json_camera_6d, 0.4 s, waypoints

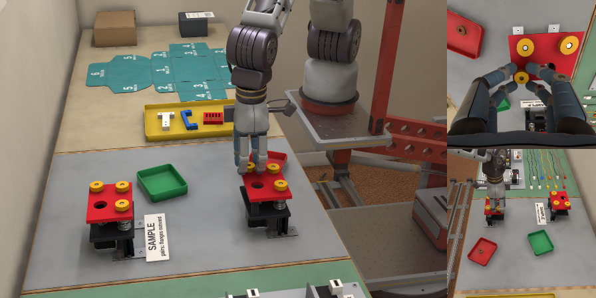R 53 31 1119, 0 86 50, 13 50 -86, 13, tips 19 -15 147, 18 15 147, -18 14 147, -18 -15 146. Camera 1502, 0 -87 -50
{"arm": {"position": [0.053, 0.031, 1.119], "rotation": [0.992, -0.067, 0.111, 0.129, 0.498, -0.857], "gripper": 0.013, "thumb": [0.019, -0.015, 0.147], "index": [0.018, 0.015, 0.147], "middle": [-0.018, 0.014, 0.147], "ring": [-0.018, -0.015, 0.146]}}

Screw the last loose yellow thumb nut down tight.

{"arm": {"position": [0.052, 0.031, 1.119], "rotation": [0.452, -0.451, 0.770, 0.892, 0.227, -0.390], "gripper": 0.014, "thumb": [0.019, -0.014, 0.147], "index": [0.018, 0.014, 0.147], "middle": [-0.018, 0.014, 0.147], "ring": [-0.018, -0.016, 0.146]}}
